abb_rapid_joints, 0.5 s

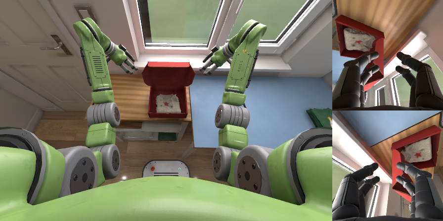R joints 13 14 60 55 151 142 -29, 629 -218 299, 34 35 -88, -87 48 -15, 40, tips 18 -28 147, 18 28 146, -18 28 147, -18 -28 147. L joints 10 16 56 57 150 143 -29, 634 189 301, 32 -36 -87, 89 44 15, 39, tips 19 27 147, 18 -28 147, -18 -28 147, -18 28 147. Torso joints 711. Base. Head 0 62. Camera 99 0 779, 47 0 -88, 0 -100 0
T_ROB_R: MoveAbsJ [13.0,13.6,59.9,54.6,150.6,142.0,-28.9], vmax, fine, tool0;
T_ROB_R: g_MoveTo 39.6;
T_ROB_R: Set_thumb [18.4,-27.9,146.6];
T_ROB_R: Set_index [18.4,27.7,146.5];
T_ROB_R: Set_middle [-18.4,27.9,146.6];
T_ROB_R: Set_ring [-18.4,-27.8,146.6];
T_ROB_L: MoveAbsJ [10.0,16.0,56.2,56.9,149.7,143.4,-29.1], vmax, fine, tool0;
T_ROB_L: g_MoveTo 39.1;
T_ROB_L: Set_thumb [18.7,27.4,147.1];
T_ROB_L: Set_index [18.4,-27.8,147.0];
T_ROB_L: Set_middle [-18.4,-28.4,147.0];
T_ROB_L: Set_ring [-18.4,27.9,146.6];
Set_torso [711.3];
Set_base [0.0,0.0,0.0];
Set_head [0.0,62.0];

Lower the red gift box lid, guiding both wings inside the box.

T_ROB_R: MoveAbsJ [12.6,8.4,61.3,61.2,150.0,141.8,-20.6], vmax, fine, tool0;
T_ROB_R: g_MoveTo 39.3;
T_ROB_R: Set_thumb [18.4,-28.0,146.6];
T_ROB_R: Set_index [18.4,27.4,146.4];
T_ROB_R: Set_middle [-18.4,28.1,147.2];
T_ROB_R: Set_ring [-18.4,-27.5,146.5];
T_ROB_L: MoveAbsJ [9.5,11.5,57.3,62.8,148.8,143.5,-20.7], vmax, fine, tool0;
T_ROB_L: g_MoveTo 39.2;
T_ROB_L: Set_thumb [18.7,27.5,147.1];
T_ROB_L: Set_index [18.4,-27.9,146.9];
T_ROB_L: Set_middle [-18.4,-28.4,147.1];
T_ROB_L: Set_ring [-18.4,28.0,146.6];
Set_base [-0.1,-0.2,0.0];
